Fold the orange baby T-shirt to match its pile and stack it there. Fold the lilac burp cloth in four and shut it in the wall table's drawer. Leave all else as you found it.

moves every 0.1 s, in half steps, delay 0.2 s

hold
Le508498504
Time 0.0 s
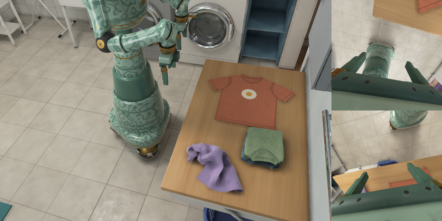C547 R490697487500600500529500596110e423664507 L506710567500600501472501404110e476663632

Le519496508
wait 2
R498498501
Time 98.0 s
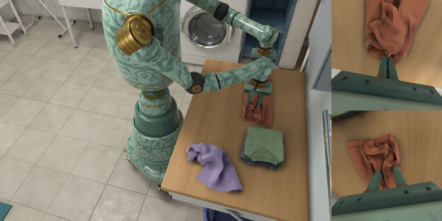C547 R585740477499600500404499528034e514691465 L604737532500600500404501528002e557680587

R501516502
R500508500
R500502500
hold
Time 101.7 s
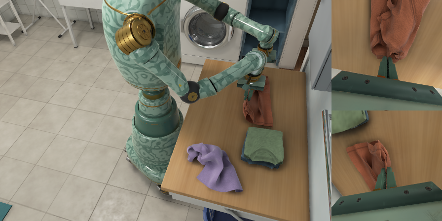C547 R575729476501600500404501528004e508695454 L604737532500600500404500528002e557680587

R474502502
R477502503501500502500
R477504503
R480506503
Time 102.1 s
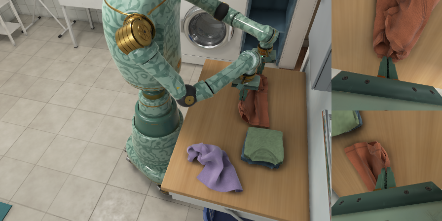C547 R570729477500600500404501528003e505697452 L604737532500600500404500528002e557680587

R481506502
R488504501
hold
hold
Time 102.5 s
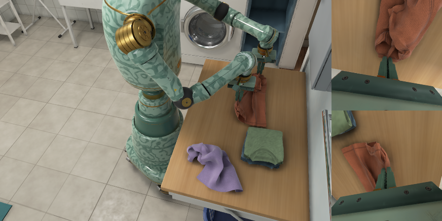C547 R566730477500600500404500528003e502699451 L604737532500600500404500528002e557680587

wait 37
R494506505
R487514510
R487518513e486508505
R490516510 L498498501
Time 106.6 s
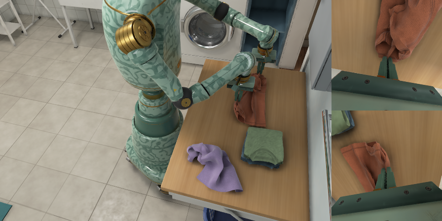C547 R565732478500600500404500528003e501700452 L604737532500600500404500528002e557680587

R493514508
R496514505
R501508502501500502500
R509502498501500504500
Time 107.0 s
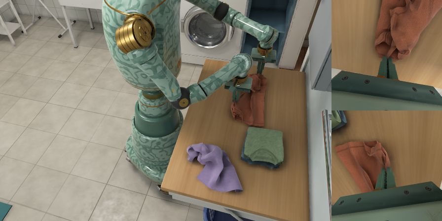C547 R564735480500600500404500528003e499701454 L604737532500600500404500528002e557680587

R519500492502500506500
R527500489502500506500
R529500488502500506500
R525502490501500507500
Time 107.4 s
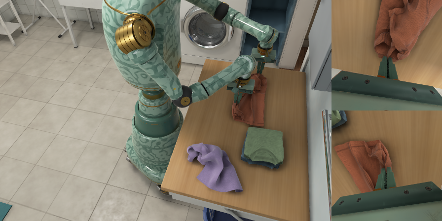C547 R568736479496600501404496528003e503699455 L604737532500600500404501528002e557680587

R524506492502500506500
R521510491501502504500
R517514492501502504500
R515514493501500504500
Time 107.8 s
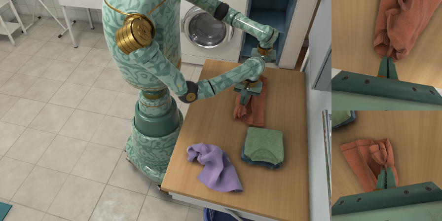C547 R573737477491600503405491528003e508695458 L604737532501600500404501528002e557680587

R515514496
R513514497501500502500
R512514496501500502500
R509512495501500504500
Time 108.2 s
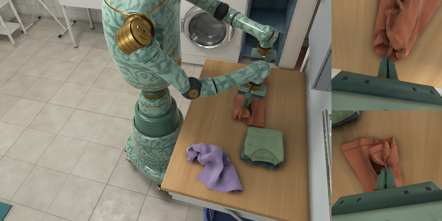C547 R576741476488599503405488528003e511693461 L604737532500600500404501528002e557680587

R503508498
R500502500500500500500
hold
hold
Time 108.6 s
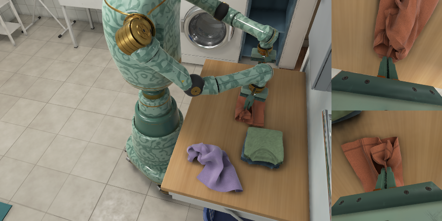C547 R577742475486599504405486528003e513692462 L604737532500600500404500528002e557680587

R497502500499500496500
R494504502497500492500
R490506503496500488500
R490506503496500485500
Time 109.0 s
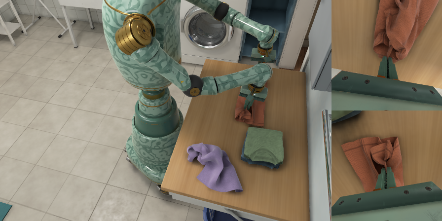C547 R577743476490599503405489528003e511693462 L604737532500600500404500528002e557680587

R491506502496500485500
R491504502497502490500
R494504502
R496504501499500498500
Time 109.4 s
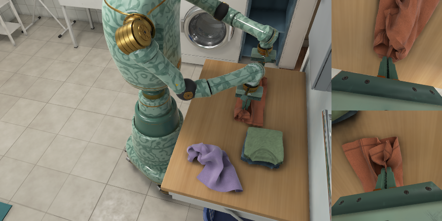C547 R575744476500600501404499529003e504698463 L604737532500600500404500528002e557680587

R498502501
hold
R500502500500500503510
R504504499500500503507
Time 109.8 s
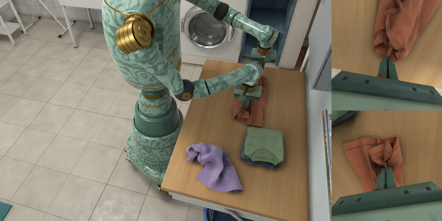C547 R575744476501600500404501529003e504699463 L604737532500600500404501528002e557680587

R510504497501500502505
R515500496
R514500495500500500504
R515500496
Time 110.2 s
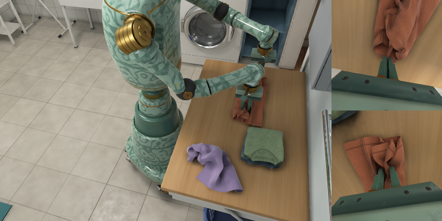C547 R577744476499600500404499529018e506697464 L604737532500600500404501528002e557680587

R515500496
R515498496
R514498495
R514498495
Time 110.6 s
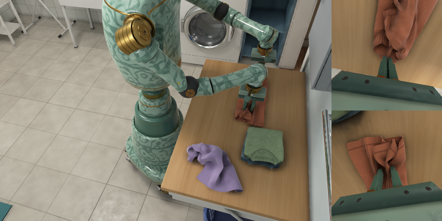C547 R580744475499600500404499529022e509695465 L604737532501600500404501528002e557680587

R514498495
R509498498
hold
hold
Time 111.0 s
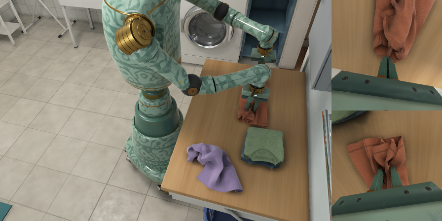C547 R583744474499600500404499529022e511693465 L604737532500600500404501528002e557680587

hold
R499486498500500500497
R498474497
R498466494499500498500
R494466489
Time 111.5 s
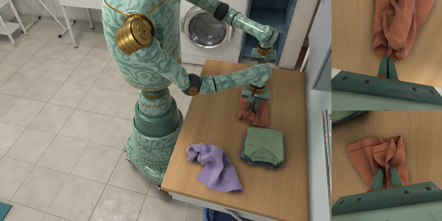C547 R583742474499600500404499529019e511693464 L604737532500600500404500528002e557680587

R488472484
R481480482e489508466
R470488475
R464492470500498500497
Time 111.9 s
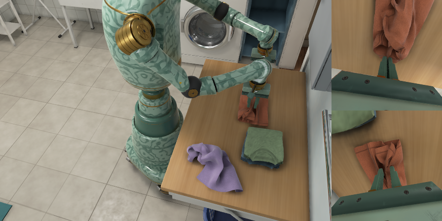C547 R581736471500600499404500529019e509694459 L604737532500600500404500528002e557680587

R468498472
R475504474
R484512479
R488518484
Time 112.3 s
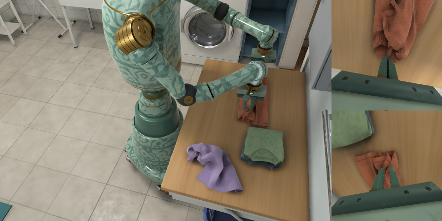C547 R575735465501600500404501528016e504698452 L604737532500600500404501528002e557680587

R493512491
R498504497
hold
hold
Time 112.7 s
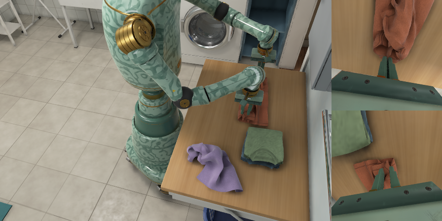C547 R573738463500600500404500528016e502699452 L604737532500600500404501528002e557680587

hold
R500504500
R500508500
R498512501
R498510501
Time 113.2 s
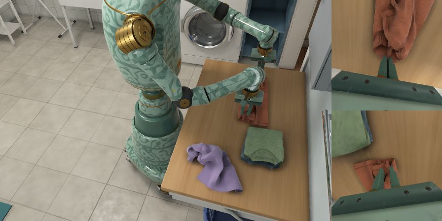C547 R573739463500600500404500528016e502699453 L604737532500600500404501528002e557680587

R498510501
R499510498500502500500
R499512498
R500512500
